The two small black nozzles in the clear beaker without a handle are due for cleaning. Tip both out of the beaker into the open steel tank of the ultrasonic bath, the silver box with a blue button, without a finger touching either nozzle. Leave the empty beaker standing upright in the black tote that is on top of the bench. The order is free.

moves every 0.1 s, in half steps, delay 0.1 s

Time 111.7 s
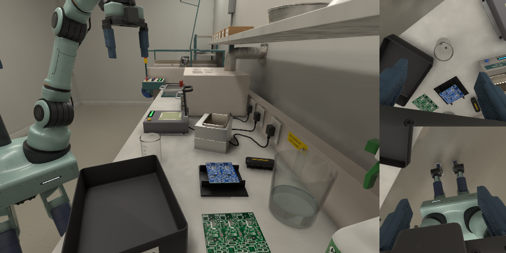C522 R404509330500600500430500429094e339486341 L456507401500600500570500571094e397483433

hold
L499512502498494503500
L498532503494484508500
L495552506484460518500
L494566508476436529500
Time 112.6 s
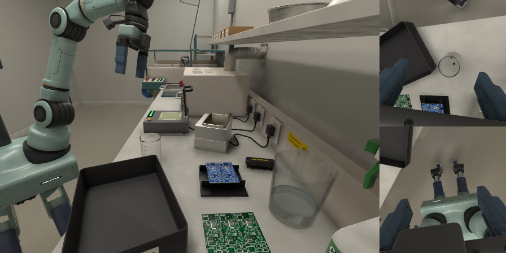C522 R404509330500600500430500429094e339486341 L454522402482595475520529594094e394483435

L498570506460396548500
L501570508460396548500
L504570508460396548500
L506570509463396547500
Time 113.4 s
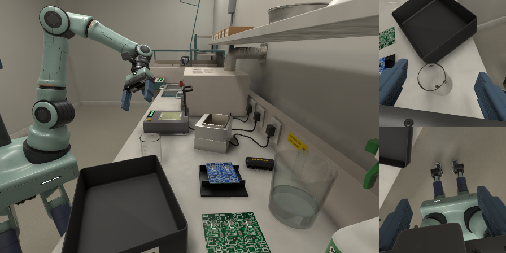C522 R404509331500600500430500429094e339486341 L456547404506562422410538523094e385481439

L518572506462400544500
L518570503466408542500
L516566502474426535500
L512558497481448526500
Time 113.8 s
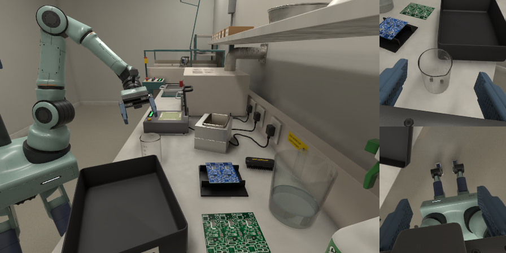C522 R404509331500600500430500429094e339486341 L459559405538550422408511462094e381480439

L509544494489470515500
L505524496
hold
L500500500
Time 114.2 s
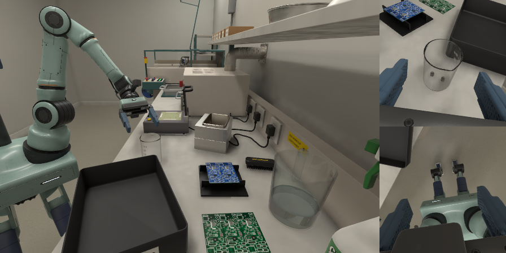C522 R404509331500600500430500429094e339486341 L460566405548549427416500445094e384481439

L500500500
hold
L505506494
L509514484
L518528469
L529542454
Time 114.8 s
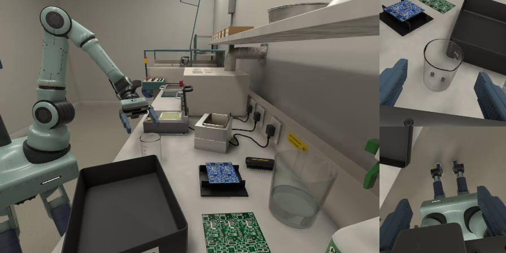C522 R404509331500600500430500429094e339486341 L461567404548549427416500446094e385481439

L535552446
L536554444
L532550449
L528542456
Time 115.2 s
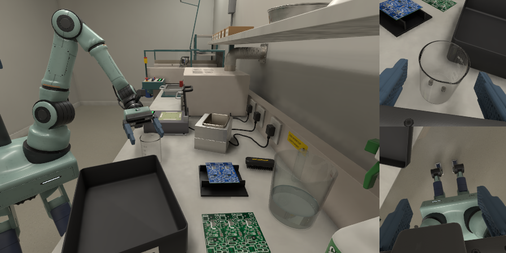C522 R404509331500600500430500429094e339486341 L466574396547549427416500446094e396484438

L522532467
L515524476
L509514487
hold
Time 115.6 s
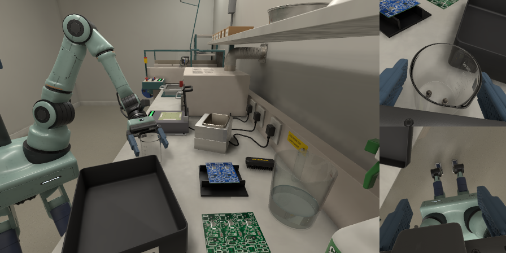C522 R404509330500600500430500429094e339486341 L470581389548549427416500446094e405487435

hold
L500500500500500500460
L500500500500500500460
L500500500500500500460
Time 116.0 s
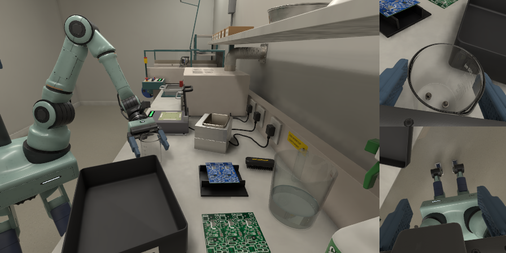C522 R404509330500600500430500429094e339486341 L471582388548549427416500446080e406488435

L500500500500500500490
L500500500500500500490
L500500500500500500490
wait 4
L500488500
L502474501
L509442504
L521416513
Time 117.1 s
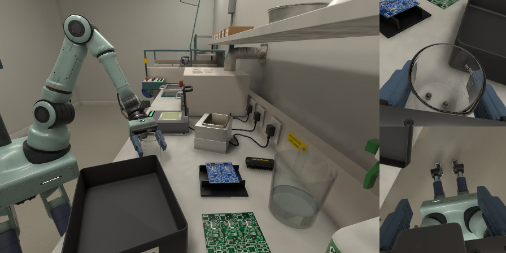C522 R404509331500600500430500429094e339486341 L471580388548549427416500445074e405487435

L543396526500498500500
L562392543500496500500
L583396556502492497500
L595404567506492492500
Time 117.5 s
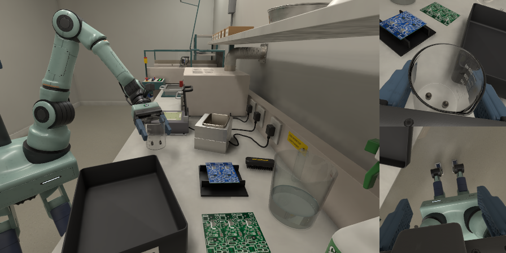C522 R404509330500600500430500429094e339486341 L477565392548549427416500445074e395483438

L602414570514494481500
L607422574521500471500
L612430575531504461500
L615434577536508457500
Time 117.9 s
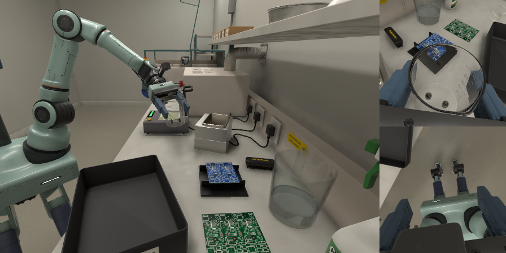C522 R404509331500600500430500429094e339486341 L493549404554549432419511443074e396484437

L618442576539510457500
L621450579542510456500
L624460578545510459500
L629472578547510460500
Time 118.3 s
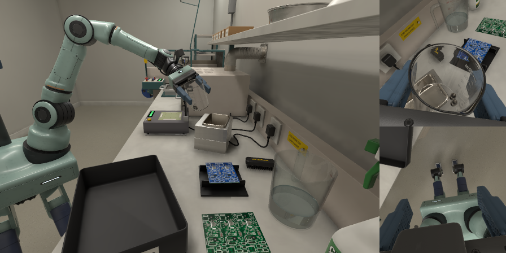C522 R404509330500600500430500429094e339486341 L513539417563549440422543454074e407488436

L630492573546510462500
L630514566543512465500e602588510
L614542551537510470500
L592562533528508479500
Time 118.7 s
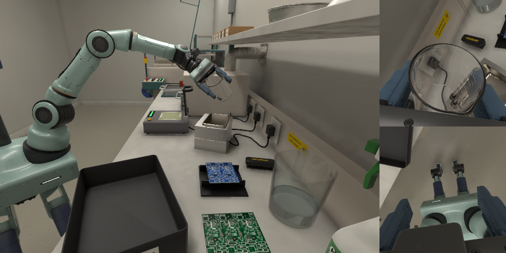C522 R404509330500600500430500429094e339486341 L535537429570550449432569474074e423499436

L561566518518504486500
L538556506
L519534501
hold
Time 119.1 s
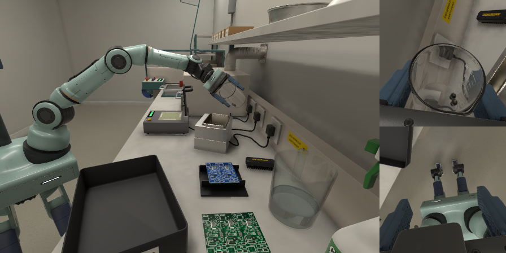C522 R404509331500600500430500429094e339486341 L548547434573549453439578487074e434511438

hold
hold
L500502497505504496500
L501504496510508493500
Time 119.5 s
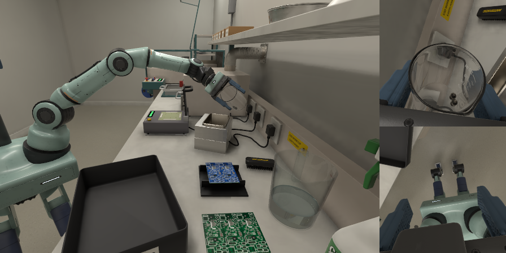C522 R404509331500600500430500429094e339486341 L549549434573549453439578487074e435513438

L499506494519514487500
L499508492526518485500
L497510490531520481500
L497510488534522480500
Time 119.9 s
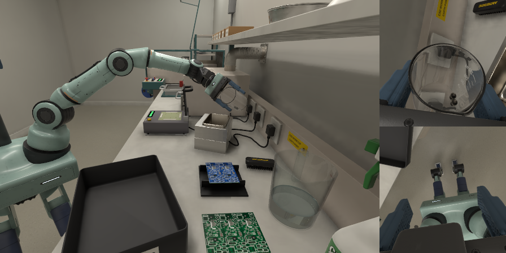C522 R404509331500600500430500429094e339486341 L549550433573549453445583501074e435513438

L495510489535522479500
L495506489534524478500
L495504489534524478500
L497498490533522479500
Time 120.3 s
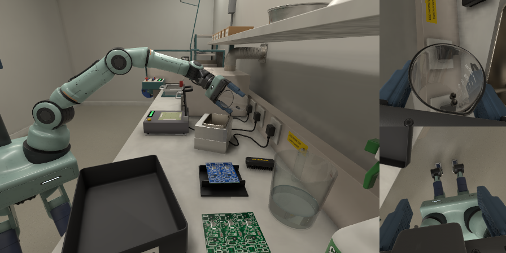C522 R404509331500600500430500429094e339486341 L548552431573549453457587525074e434512438

L496496492530520483500
L496494492527518483500
L493496492525518483500
L495494494525516483500
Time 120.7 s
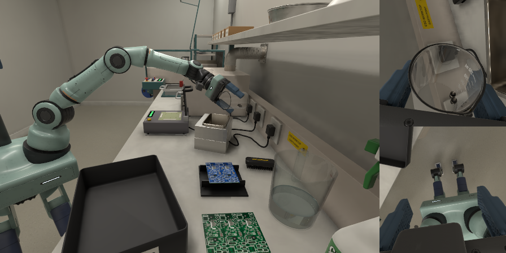C522 R404509330500600500430500429094e339486341 L547551430573550453471585545074e434511437

L495494494523516485500
L495494494522514487500
L495496494522514487500
L495496494521514485500
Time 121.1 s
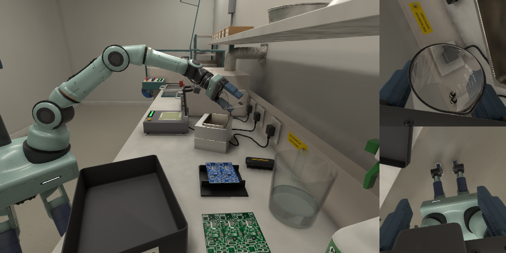C522 R404509331500600500430500429094e339486341 L547550428573550453483580558074e432509437

L496496495521516485500
L495496494519516487500
L494496495521514488500
L494496495522514487500
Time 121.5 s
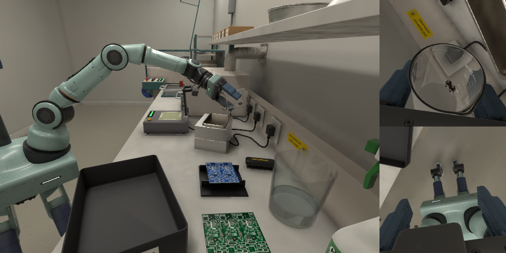C522 R404509331500600500430500429094e339486341 L546550427573550452495573569074e432508437

L494496495522514487500
L495496496521514485500
L495496496521514485500
L495498496521514485500
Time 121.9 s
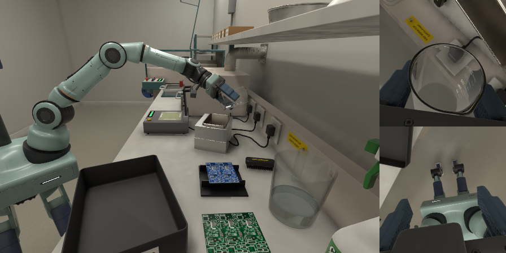C522 R404509331500600500430500429094e339486341 L545549427573550453507563577074e430507437

L494498495521514488500
L495498496521514488500
L495498496517512490500
L497498498513510492500
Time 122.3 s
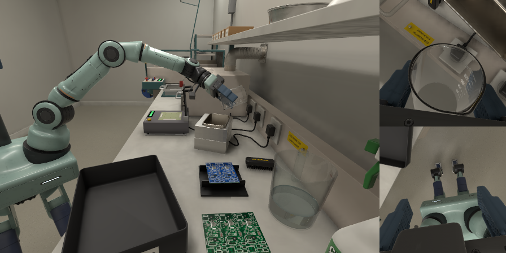C522 R404509331500600500430500429094e339486341 L544549426573550453518552584074e429506437

L497498500506506495500
hold
L500500500501500498500
L500500500
